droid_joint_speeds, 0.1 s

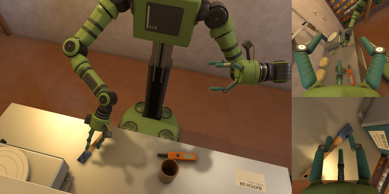R joints 51 35 -81 89 -164 68 -5, 592 -195 36, 63 -18 -76, 73 -22 65, 50. L joints 13 39 26 117 -57 90 -47, 382 216 406, 17 -98 -12, -98 -16 -13, 102. Torso joints 893. Camera 921 77 883, -61 -9 -79, -22 97 6

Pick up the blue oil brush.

[0.04, -0.01, -0.12, -0.05, 0.00, -0.06, 0.09, 0.51, 0.01, 0.01, 0.00, 0.00, 0.00, 0.00, 0.01, 0.00, -0.004]
